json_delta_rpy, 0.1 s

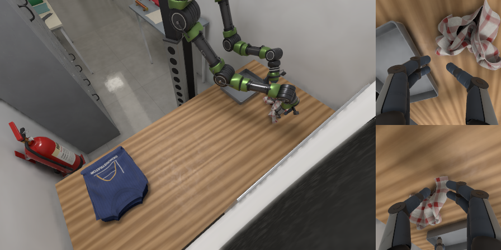R 716 -197 106, 0 0 -100, -73 -69 0, 30, tips 0 -24 145, 12 23 147, -12 23 147. L 578 -28 108, 0 0 -100, 64 -77 0, 30, tips 0 24 145, 12 -23 147, -12 -23 146. Base. Camera 566 -994 1049, -31 42 -85, 87 48 -8

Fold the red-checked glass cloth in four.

{"right": {"position": {"x": 0.7, "y": 1.5, "z": -4.5}, "rotation": {"roll": 0.0, "pitch": 0.0, "yaw": -3.0}, "grip": 0.17, "thumb": {"thumb_x": 0.0, "thumb_y": 1.4, "thumb_z": -0.7}, "index": {"index_x": 0.0, "index_y": -1.3, "index_z": -0.2}, "middle": {"middle_x": 0.0, "middle_y": -1.1, "middle_z": -0.2}}, "left": {"position": {"x": -0.1, "y": 0.3, "z": -0.1}}}
